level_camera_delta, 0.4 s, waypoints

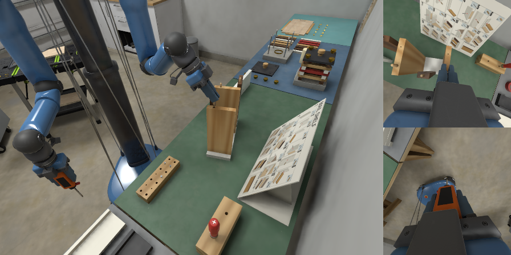R -534 652 412, 0 100 0, -95 0 -30, 46. L 53 434 595, 55 82 -18, -31 -1 -95, 6. Base. Camera 1557, -5 70 71, 100 7 0

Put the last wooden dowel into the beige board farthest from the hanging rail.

R500499500500500500491 L499517499501500500494 B500500500
